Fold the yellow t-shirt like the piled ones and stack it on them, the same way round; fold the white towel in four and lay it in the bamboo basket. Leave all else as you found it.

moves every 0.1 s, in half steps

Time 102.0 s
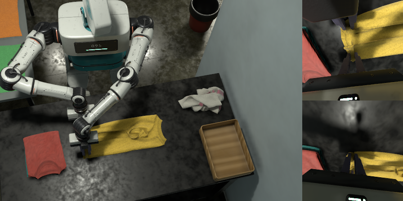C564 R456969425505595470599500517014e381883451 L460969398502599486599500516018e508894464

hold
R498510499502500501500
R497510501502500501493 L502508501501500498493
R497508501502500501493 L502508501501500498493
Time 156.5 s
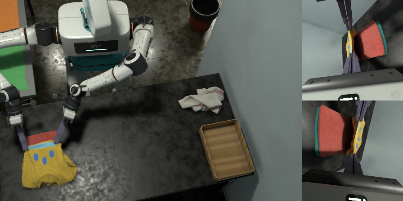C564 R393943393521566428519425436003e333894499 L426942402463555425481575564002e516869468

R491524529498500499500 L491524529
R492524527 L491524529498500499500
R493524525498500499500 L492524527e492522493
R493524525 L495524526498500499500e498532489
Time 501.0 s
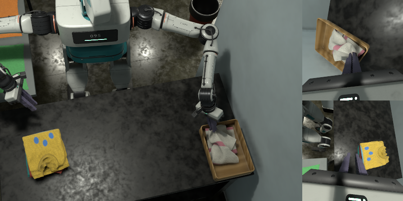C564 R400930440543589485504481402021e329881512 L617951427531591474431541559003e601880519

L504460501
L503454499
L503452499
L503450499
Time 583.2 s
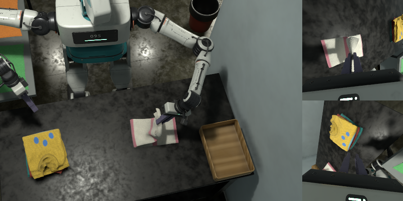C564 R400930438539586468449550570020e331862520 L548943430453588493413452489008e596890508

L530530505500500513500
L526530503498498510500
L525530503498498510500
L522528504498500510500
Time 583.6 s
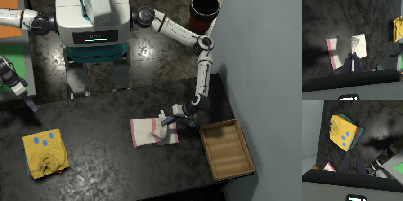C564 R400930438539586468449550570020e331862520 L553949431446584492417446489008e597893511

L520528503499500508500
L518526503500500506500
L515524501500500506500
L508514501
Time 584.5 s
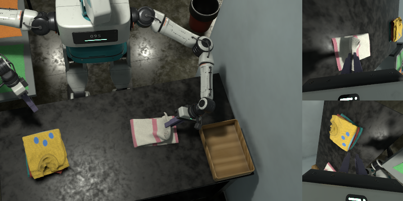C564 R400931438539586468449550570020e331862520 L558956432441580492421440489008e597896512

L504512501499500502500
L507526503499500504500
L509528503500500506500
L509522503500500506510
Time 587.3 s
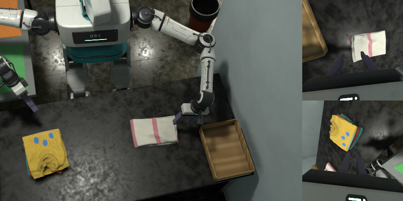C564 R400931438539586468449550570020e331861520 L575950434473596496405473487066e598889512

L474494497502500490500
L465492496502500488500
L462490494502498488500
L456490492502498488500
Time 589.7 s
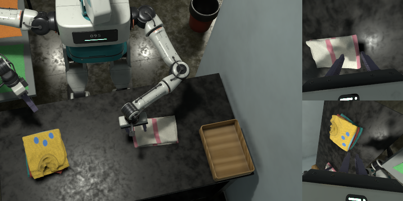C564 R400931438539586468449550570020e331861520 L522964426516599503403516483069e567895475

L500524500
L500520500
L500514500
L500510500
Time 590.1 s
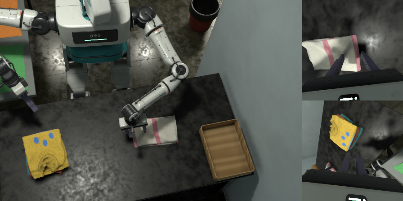C564 R400931438539586468449550570020e331861520 L522968426516599503403516483069e566897475

L500508500
L500506500
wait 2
L500504500499500502500
L500506500499500504491
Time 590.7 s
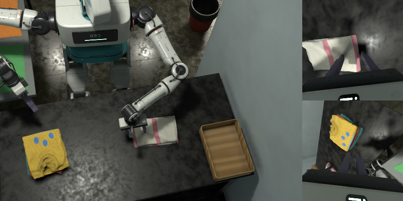C564 R400931438539586468449550570020e331861520 L522968426516599503403516483069e566897475

hold
hold
hold
hold
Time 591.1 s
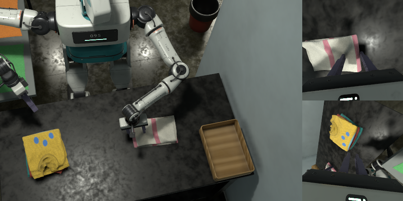C564 R400930438539586467449550570020e331861520 L522969426515599502403515482061e567897476

L500504500501500503497
hold
hold
L497506501499500502490
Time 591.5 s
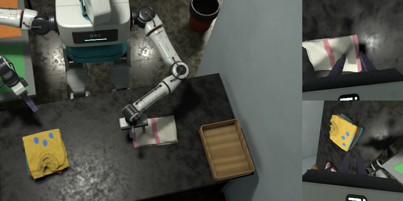C564 R400930438539586467449550570020e331861520 L522968426515599503403515482058e567897476

L502506501500500500490
L504506501501500498490
L506506502501500496490
L509506503501500496490
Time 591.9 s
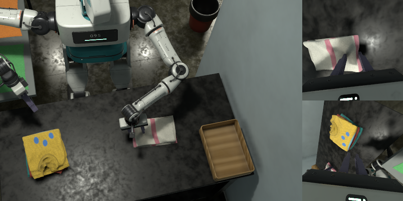C564 R400931438539586467449550570020e331861520 L523968426517598503403517482048e566897475

L514506503502500494500
L512506502500500494490
L512506502501500492490
L510506502503500493490
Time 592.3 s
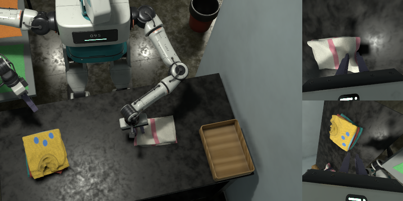C564 R400930438539586467449550570020e331861520 L525968427522597503404523483029e566897475

L512506502503500493490
L509506503503500493490
L509506503502500494490
L510508502502500494491
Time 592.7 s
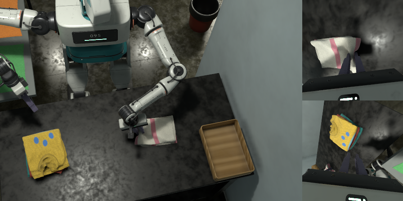C564 R400931438539586467449550570020e331861520 L526968427527596505405528483017e564896474

L510508502501500496492
L507508503501500498492
L507508503501500498492
L506508502501500498492
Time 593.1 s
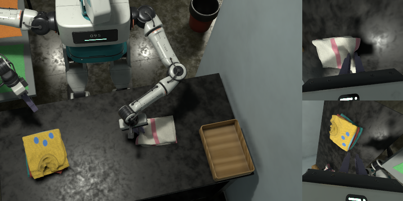C564 R400930438539586467449550570020e331861520 L527968427529596505406529483015e564896474

hold
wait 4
L506496502
L508486501500500500500
L508478501
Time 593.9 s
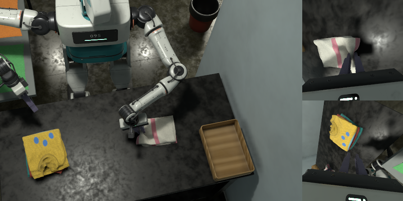C564 R400931438539586468449550570020e331861520 L528966427529596505406529483014e565895474

L508472501499500502500
L508470501
L508470501
L509468499502500501500
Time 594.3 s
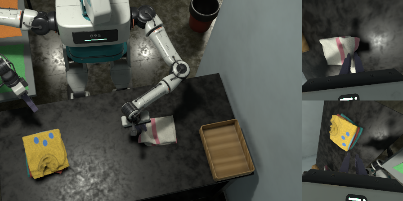C564 R400930438539586468449550570020e331861520 L530960428527596504405528483014e567893475

L509468499501500503500e510476502
L510468502
L512468502499500502500e513476505
L515466501e515464506
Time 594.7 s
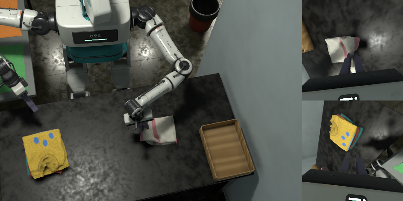C564 R400930438539586468449550570020e331861520 L532953428526597504405526483014e570888476

L515466501499500502500
L517464500499500504500
L519464501
L521464501499498502500e519472513
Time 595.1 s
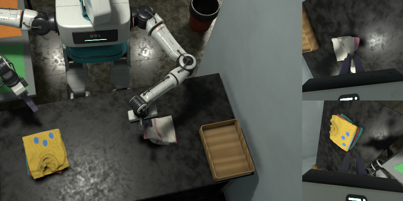C564 R400930438539586468449550570020e331862520 L536945428524597504404524483014e574882478

L523464502499498504500e520464514
L525464503499498504500e521470518
L525464501499498504500
L527464502499498502500
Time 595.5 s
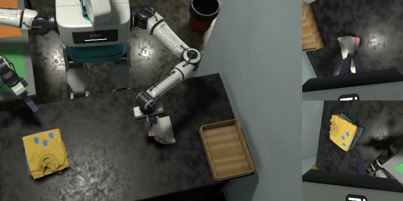C564 R400931438539586468449550570020e331861520 L540938428522598503404522482014e578876481

L527462502499496502500e515474516
L529464502e515462518
L530462500498496499500
L532462501496494499500
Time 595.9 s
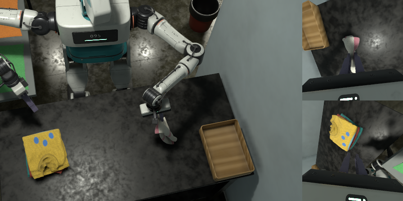C564 R400931438539586468449550570020e331862520 L547930428521598503404521480014e581870485

L532462501496492500500e516478521
L533462502496492500500e512468519
L536464501496490500500e512474519
L536466501496488500500
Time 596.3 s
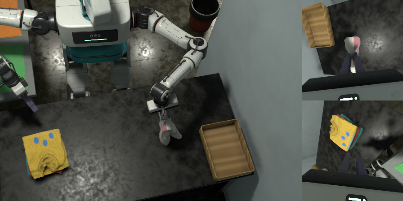C564 R400930438539586468449550570020e331861520 L555920429521598501406520473014e584864489

L537466499494488500500
L539470499494486498500
L541474498494484500500
L540476496492484499500
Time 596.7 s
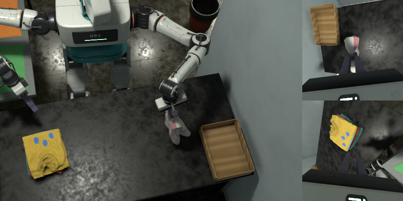C564 R400931438539586468449550570020e331861520 L564914429521598499409519463014e587863493

L543476494490480498500
L545478493488476498500
L548480490486472497500
L547482488482470496500
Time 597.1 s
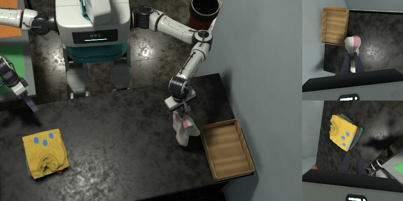C564 R400931438539586468449550570020e331861520 L572910427522597495415516450014e589862497

L548482486480470497500
L549484484479468499500
L549488484478468501500e511496521
L547492483478470501500
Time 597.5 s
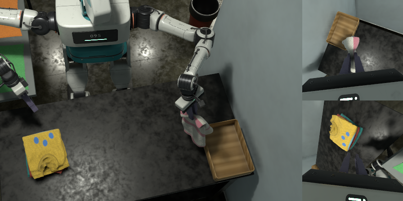C564 R400931438539586468449550570020e331861520 L584906424526595485431507428014e592862501

L547492483478472502500
L545496483478474502500
L544500480478474502500
L542500479477474504500
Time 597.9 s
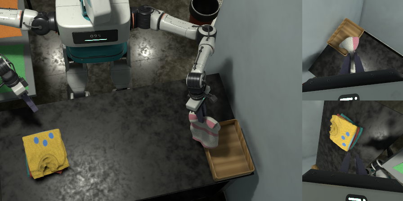C564 R400930438539586468449550570020e331861520 L594905420528593475447494415014e595864506

L543498477476474506500
L543498477476476508500
L543500477476476508500
L541498475476478508500
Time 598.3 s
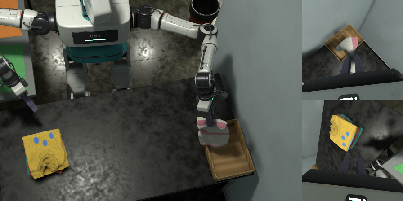C564 R400930438539586468449550570020e331861520 L604905415529589465465476410014e597867509

L539498474476478508500
L537500475475480510500
L537498475475482510500
L537498475478484509500
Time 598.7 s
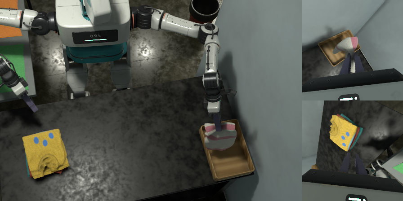C564 R400930438539586468449550570020e331861520 L613905409529584454481458411014e598869512

L534498472478486509500
L531500473479488509500
L531500475479488509500
L529500474480490508500
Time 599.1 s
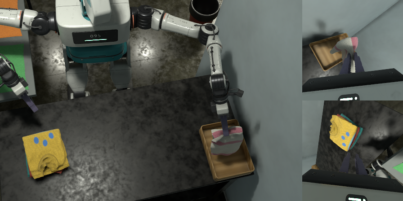C564 R400931438539586468449550570020e331861520 L620905403528578444492444417014e599871513

L527502474482492508500
L527502474484492509500
L524502475484494509500
L524502475483494506500
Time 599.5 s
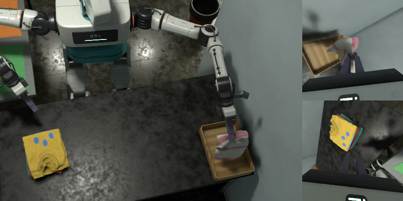C564 R400931438539586468449550570020e331861520 L626905397526573437501435424013e599873513

L524504477483494506500
L520504475485496507500
L520504475487496506500
L519504477487496506500
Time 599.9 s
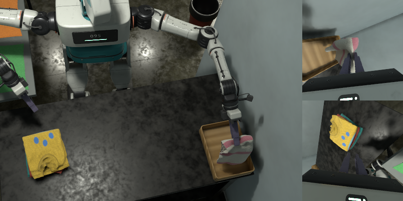C564 R400930438539586468449550570020e331861520 L631906392525567431506427432013e598875511

L517504478487496506500
L515502478488498504500
L514502480489498502500
hold
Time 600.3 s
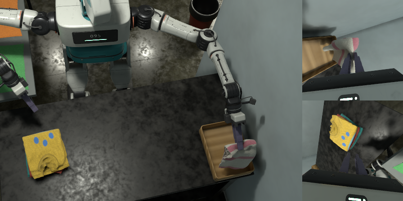C564 R400931438539586468449550570020e331861520 L634907387524562426510422438013e598877509

L503500497
hold
L500498500497500501500
hold
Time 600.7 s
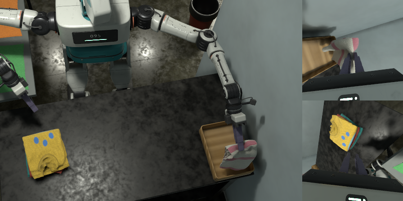C564 R400931438539586468449550570020e331861520 L634907387524562425510422439013e598877509

hold
hold
L500500500
hold
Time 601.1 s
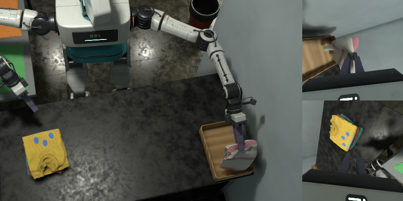C564 R400931438539586468449550570020e331861520 L634907387524562425510421439013e598877509

hold
hold
hold
hold
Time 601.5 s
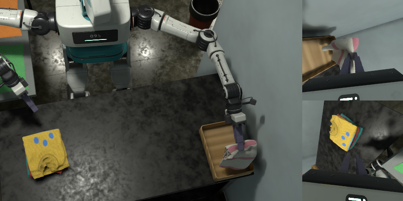C564 R400931438539586468449550570020e331861520 L634907387524562425510421439013e598877509

hold
hold
hold
hold
